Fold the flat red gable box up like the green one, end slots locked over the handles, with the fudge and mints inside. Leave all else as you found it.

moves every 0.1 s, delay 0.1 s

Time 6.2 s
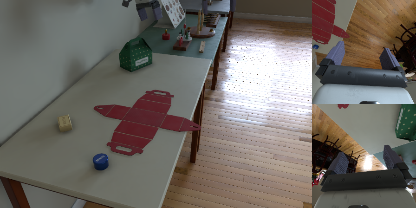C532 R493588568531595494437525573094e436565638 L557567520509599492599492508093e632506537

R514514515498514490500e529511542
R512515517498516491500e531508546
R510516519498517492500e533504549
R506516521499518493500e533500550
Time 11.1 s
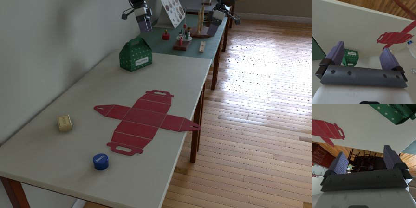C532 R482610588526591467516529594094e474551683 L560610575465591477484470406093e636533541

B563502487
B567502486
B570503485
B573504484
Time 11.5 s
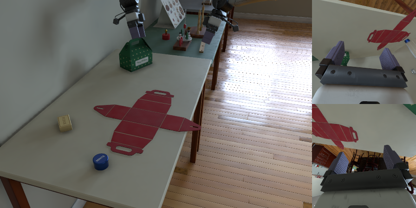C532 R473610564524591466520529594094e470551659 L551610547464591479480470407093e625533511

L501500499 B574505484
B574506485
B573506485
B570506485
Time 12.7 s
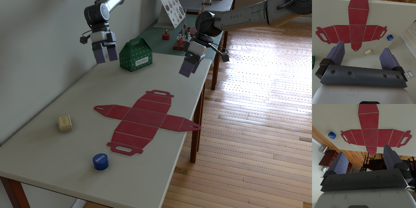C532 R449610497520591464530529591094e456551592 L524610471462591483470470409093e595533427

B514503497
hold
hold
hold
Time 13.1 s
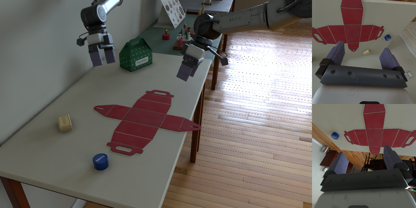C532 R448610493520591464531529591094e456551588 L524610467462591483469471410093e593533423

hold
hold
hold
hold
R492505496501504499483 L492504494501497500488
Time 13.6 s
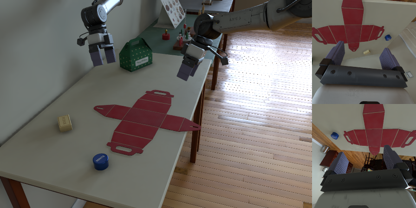C532 R448610494520591464531529591094e456551589 L524610468462591483469471410093e593533423

R483512491501508497500 L483508486502494501500
R470521484502514494500 L470514476504491502500
R461528480503519493500e494521469 L462519469505487503500e474509490
R455532477504523492500e494524461 L454522463506485503500
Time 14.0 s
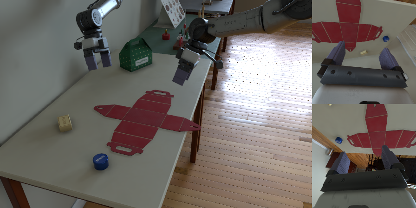C532 R440617489520591463545525586077e454557580 L516615461462591483479474406082e587536421

R452534475505525491500e490524457 L451523460506484503500
R450535475505525490500e485523454 L450524460506483503500
R450535475504525491500e483520453 L451524461506483503500
R454533477504523492500e482516455 L451524461507483503500
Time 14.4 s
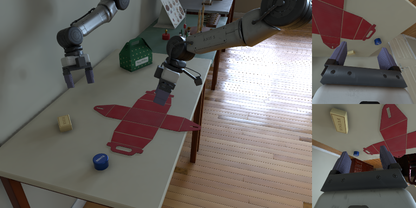C532 R420631478520591462574511566077e449567561 L496625444462591482503482402081e572541417

R459529480504520493500e482512459 L451524460507483503500
R469521485503515494500 L451524460506483503500
R479514490502510497500 L451523461506484503500
R491507496501505499500 L455522464506485503500
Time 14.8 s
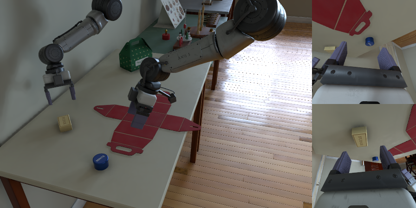C532 R405642470519590462589500545077e442570548 L476635427462591481527492404081e555546417

R498502499 L460519468505486503500
L471515476504490502500e467505505
R500500501500500500500 L481510485502493501500e476502502
L492505491e488500501
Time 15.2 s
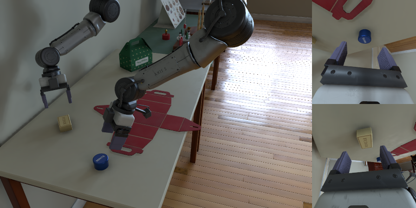C532 R404643470518591462591500542077e442570547 L461642415462591481544500410081e541549419

L498502498500499500500e497501501
hold
hold
R501506497500501500494 L498506499500500500494
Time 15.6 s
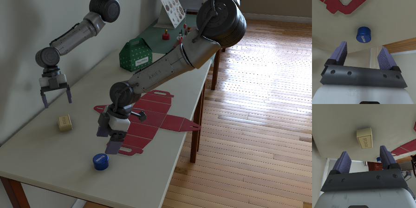C532 R404643470518591462591500542077e442571547 L459643414462591481546500411081e540549419

R504513494 L495513497
R506520491500502500500 L492520497
R506524489 L491524496
R507527488500502500500 L490527496
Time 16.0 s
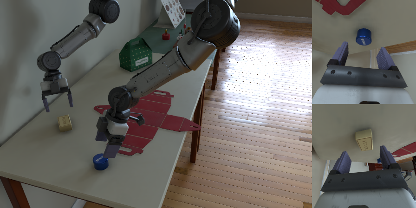C532 R405649467517591461592500540072e442571542 L457649412462591481546500411075e533552423

R507525489500503500500 L490526496
R506520492 L492520496
R504514494 L495514497
R502507496
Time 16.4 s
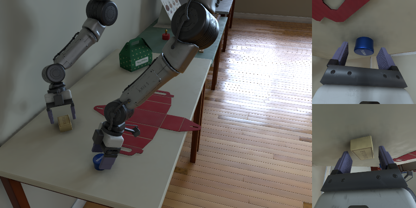C532 R408659463516591461593500538071e440572536 L453659411462591481546500411075e522554430

L499502500
hold
R500500501500501500472 L500500500500500500471
L500500500
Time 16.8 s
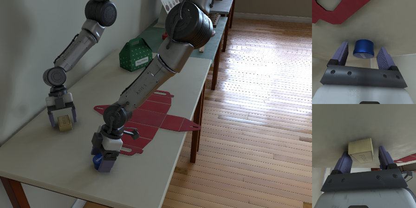C532 R409660462516591461593500538071e440572535 L453660410462591481546500411075e521554430

hold
hold
hold
hold
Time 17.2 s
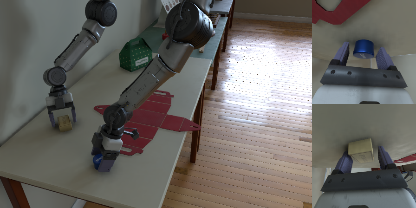C532 R408660462516591461593500537059e440572535 L453660410462591481546500411062e521554430

hold
hold
hold
hold
R500490500 L500490500
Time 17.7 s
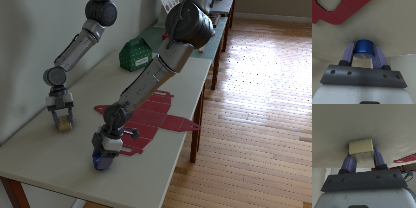C532 R408660462516591461593500537044e441572535 L453660410462591481546500411048e521554430

R500479500e511499507 L500478501
R503467500500499500500 L502464502500501500500e527485471
R508460500500497500500 L505458507500503500500
R523465505500492500500 L515464522500508500500
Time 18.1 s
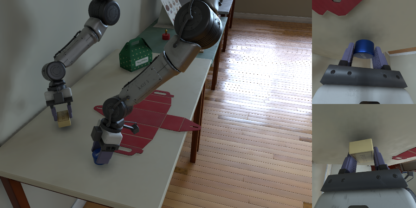C532 R409650463516591461593500538044e446571540 L454649411462591481545500411048e532550421

R541476510500486500500 L526479540500513500500
R558489515500481500500 L536492553500516500500
R564497515500479500500e523493522 L538499558501518500500e533502502
R566500515500479500500e523492519 L538500558501519500500e529502503
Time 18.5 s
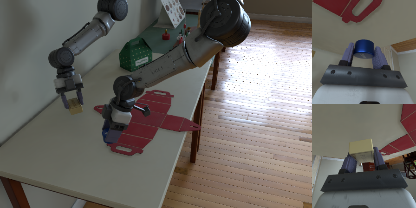C532 R427641467523591465583500556044e454568551 L464641428460591488528500404048e547549419

R566500514500478499500e520492518 L538500558500519500500e527503506
R565501516500478499500e517492517 L540501559500519500500e525504509
R565501517500478500500e516492515 L539502560501519500500e523504510
R565500516500479500500e516492513 L539501557500519500500e520504511
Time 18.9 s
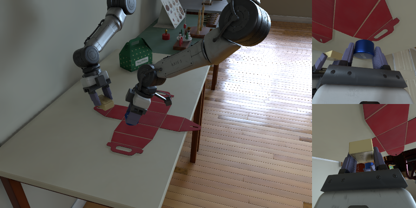C532 R454642474533591474562500579044e462565558 L480641453458591499501500400048e558550422

R562502515500479500500e514493509 L538502555500518500500
R549511513500483499500e508497502 L531511545500515500500
R533521509500488499500e502501495 L521520532500511500500
R515524504 L509524517500506500500
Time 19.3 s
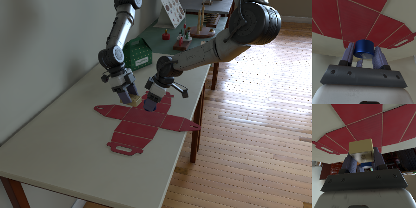C532 R475643480539591483540500592044e466563560 L493643472459591508480500402048e563552427

R504520501 L503521506
R500511500500500500500 L500513500
hold
hold
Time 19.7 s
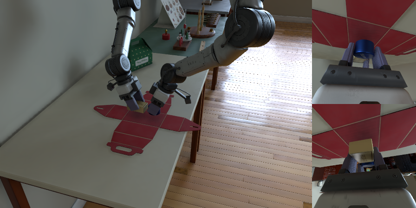C532 R479652481540591485536500593044e465565557 L495651477459591511474500403048e561556432

R500500500
R499502500 L500501499
R499508500 L500508499
R499515499 L500515500
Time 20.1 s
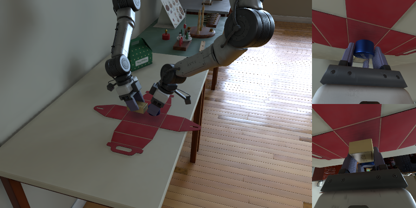C532 R479653481540591485536500593044e464565556 L495653476459591511474500403048e561557432

R499518500 L499518500
R499516500500500500515 L499516501501500500515
R500509500 L499510500
R500503500 L501504500500500500500
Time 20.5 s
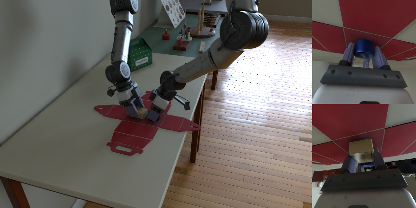C532 R479659481540591485536500593049e462566552 L494659476459591511474500403050e559559436

L501500500
hold
hold
hold
hold
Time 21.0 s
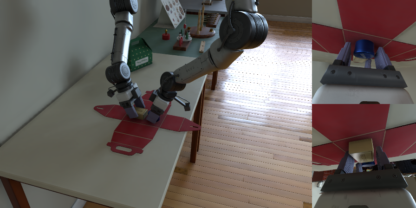C532 R479659481540591485536500593059e462566552 L495659476459591511474500403063e559559436

R499497501 L504491499
R497493501 L508481498
R496489502 L515469497
R494486502 L517463501499500499460e521482481
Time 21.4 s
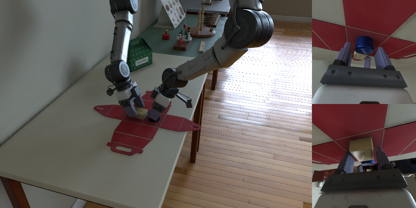C532 R478657482540591485536500593059e462566554 L498652476459591511474500403063e564556432

R493482504 L516470520498500495460
R490479504e502496514 L510484542497501491460
R487479507500499500500e500496514 L505497560497502488500
R484482507500499499491 L504503564496502487465
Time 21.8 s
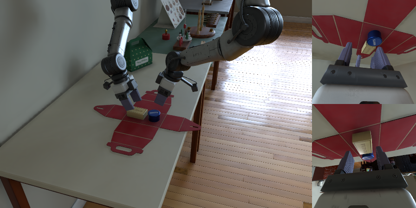C532 R474648483540591485535500594059e462564560 L503644490470595508473500404049e564557435

R480493506499499499500 L503505564496502486500e472526544
R478505507499498498500 L503506564496501486500e471525548
R479514507499497498500 L502505564496501487500e471522552
R483516505499498498500 L503507561496502487500
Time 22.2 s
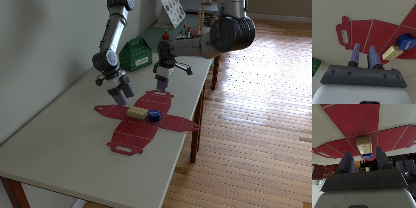C532 R466648486542590485533500594056e458565562 L503646513486599504472500404023e555565448

R488514504500499498500 L502514548496502490500
R490511503500499498500 L501522532497501493500
R492508501 L501524515
R495506501499499500500 L501520505
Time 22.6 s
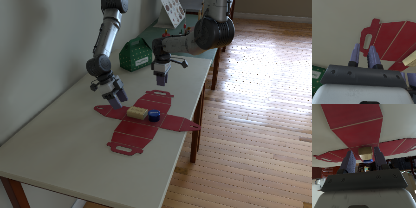C532 R461654487545588486531500595050e451566561 L503653531500600500469499405023e545571469

L501511500
L500504500
hold
hold
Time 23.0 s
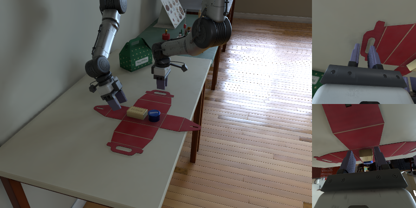C532 R460655487545588485531500595050e450567560 L503657532500600500470500405023e544571472

R499508499 L500508499
R499516499 L499515499
R499517499 L499516499
R499511500 L499512500e493500504
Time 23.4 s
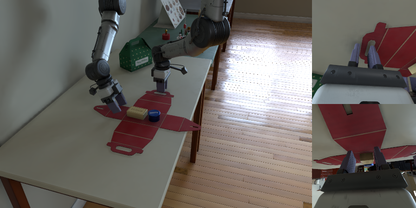C532 R460659487545588485531500595050e449568557 L503661531500600500470500405023e542571475

R500505500 L500507500
R500502500
hold
L500501500500500500487
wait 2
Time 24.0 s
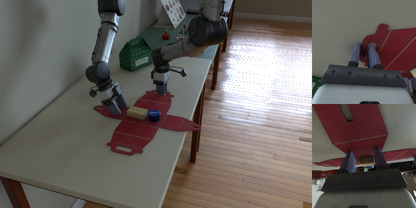C532 R460660487545588486531500595050e448568557 L503663532500600500469500405023e541571475

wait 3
L500501499500500500496
L500501499500500500505
hold
hold
L500497499501500499500
L500492499503500499500
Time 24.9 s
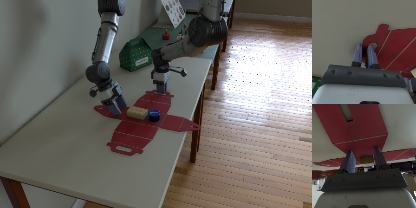C532 R460660487545588486531500595050e448568557 L503663532500600500469500405013e541571475

L500486498506500498500
L500482498508500497500
L499478496509500497500
L498476495510500496500
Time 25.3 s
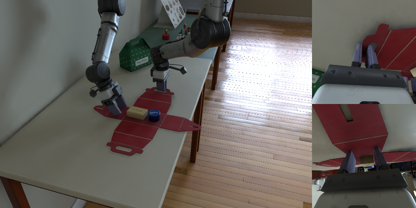C532 R460660487545588485531500595050e449568557 L503657531503599510469510405013e544571467

L498475494511500496500
L497475492511500496500e501495474
L497476491511500496500e500494473
L496477490511500496500e500493475
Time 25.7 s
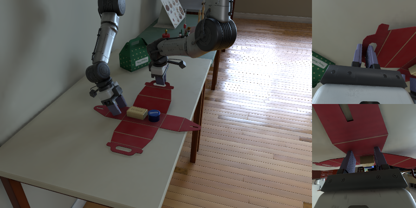C532 R460660487545588485531500595050e449568557 L502648529508597524470525408013e545569459

L496478488511499497500e501493476
L495478487510499497500
L495479486510500496500
L494480485511500496500
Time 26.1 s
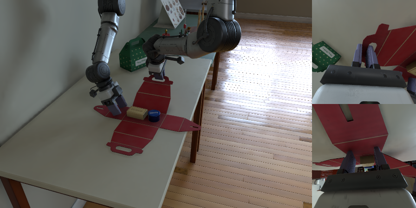C532 R460660487545588485531500595050e449568557 L501637524513590541472543414013e545565447

L494483483510500496508
L494485483510500496514
L495488487508500497500
L496492490506500498500
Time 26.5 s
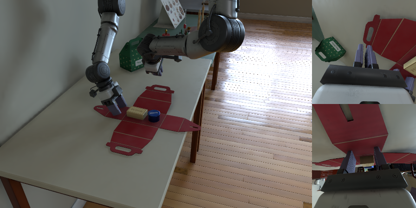C532 R460660487545588485531500595050e449568557 L498630517518582554475557422008e545562439

L499495494505500499500
L499497495504499499500
L499497496503500499500
L498496496503500499500
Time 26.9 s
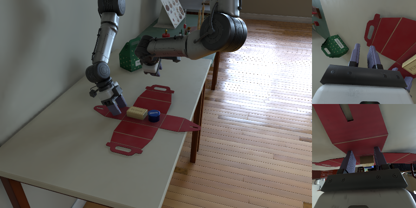C532 R460660487545588485531500595050e448568557 L498628514519578559476562425022e546561436

L497490492500500500500
L495484486497500501500
L489486469492500502500
L484493453489500503500
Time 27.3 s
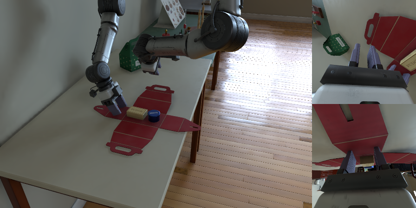C532 R460660487545588485531500595050e448568557 L496624511518578559476562425022e546559434

L479501438486500505500e493481471
L477506433486500505500
L475509429485500505500
L475509429485500505500
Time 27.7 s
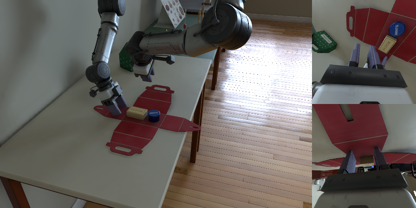C532 R460660487545588485531500595050e449568557 L488624484513590542473544414022e544550420

L475512429485500505500
L476516431485500505500e489486486
L478522435486500505500e487490491
L478528439487500505500e485496497
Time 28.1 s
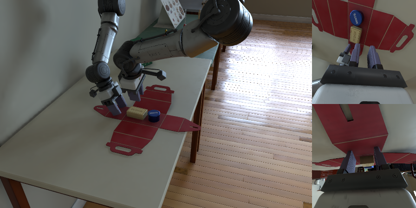C532 R460660487545588485531500595050e448568557 L478630455507597522470523407022e540545414

L480534442487500505500e483502504
L482538448488500504500e480507510
L486541459490500503500e479511516
L491540473494500502500e479514520
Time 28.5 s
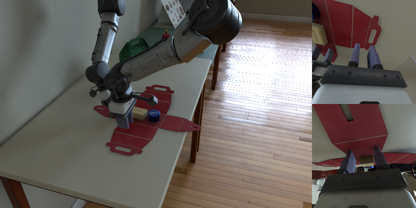C532 R460660487545588485531500595050e449568557 L471644431502600505470505405022e531547418

L495534487497500502500e482513520
L499525496498500501500
L500514502
hold
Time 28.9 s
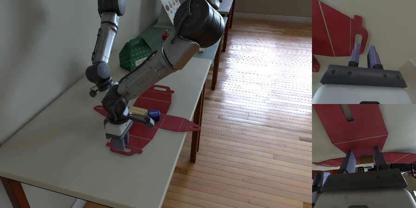C532 R460660487545588485531500595050e448568557 L469656426500600500470500405022e526551424

hold
L501500500
hold
hold
L500508500
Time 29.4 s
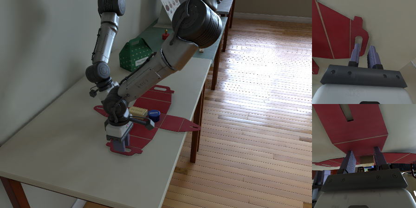C532 R460660487545588485531500595050e448568557 L469657426500600500470500405022e526551424

L499515500500501500500
L499516501
L499511500
L501506499
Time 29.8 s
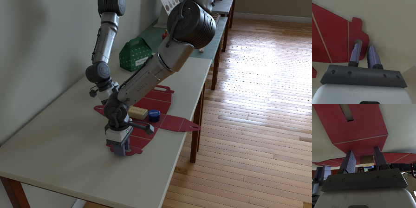C532 R460660487545588485531500595050e448568557 L469663426500600500469500405022e522554429

L500502500
hold
L500500500500500500488
hold
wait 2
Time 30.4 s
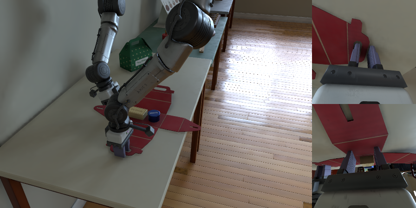C532 R460660487545588485531500595050e448568557 L469663426500600500469500405022e521554430

hold
L500500500500500500495
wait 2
L500497500499500500500
L500494500498500501500
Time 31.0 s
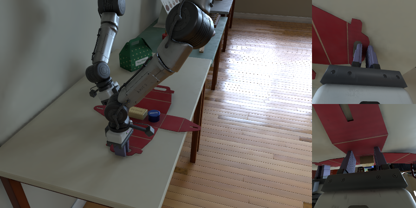C532 R460660487545588485531500595050e448568557 L469663426500600500469500405013e522554429

L500490500496500501500
L501487501495500502500
L501484501493500503500
L501483502493500503500
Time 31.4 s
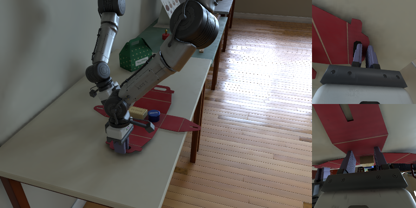C532 R460660487545588485531500595050e449568557 L469659426498600494469494405013e525553426

L501482503493500503500
L501482504493500503500e510494490
L502482504492500503500
L502482505492500503500
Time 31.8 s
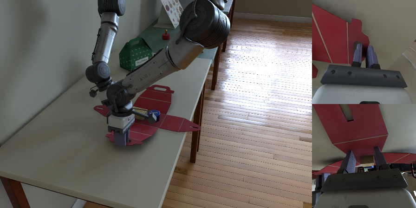C532 R460660487544588485531500595050e448568556 L470651427494598482469480407013e531550421

L503483506493500503500
L503484506493500502500
L503484507493500502500
L503484508492500503500
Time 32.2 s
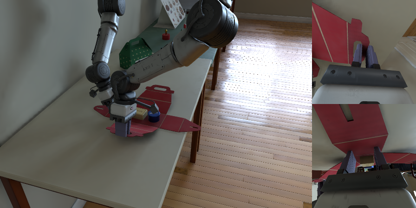C532 R460660487545588485531500595050e448568556 L470644430490595470470469410013e536550420

L503484509492500503500
L503484509493500503500
L503485510493500502500
L504485511492500503500
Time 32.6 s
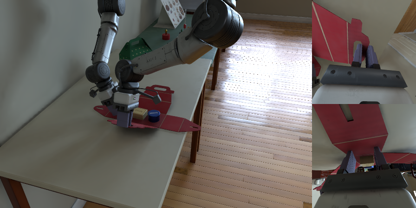C532 R460660487545588485531500595050e448568556 L472638433487591461472459414013e538550421

L504486511492500503500e502502502
L505487512493500503500
R500502501 L505490514494500502500
L504492512494500502500
